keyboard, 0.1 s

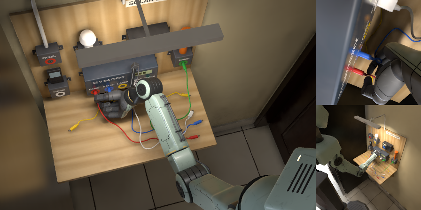R -138 1409 675, -97 25 2, 25 97 1, 0, tips 22 42 129, 25 70 131, 8 53 90, -13 49 79. Base. Camera 2405, 6 90 43, 100 -7 0

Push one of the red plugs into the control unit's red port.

> x1 thumb 1 7 -3 index 1 -6 -3 middle 0 0 -3 ring 0 0 -2
